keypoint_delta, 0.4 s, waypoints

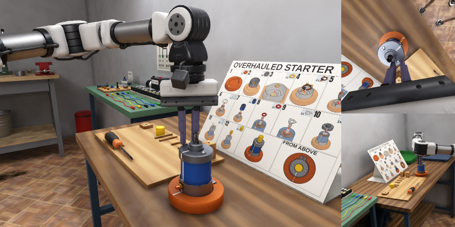R 35 176 467, 1 100 0, -100 1 0, 13. Camera 298, 0 25 97, 100 2 0

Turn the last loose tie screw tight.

R494500498486500527514500473
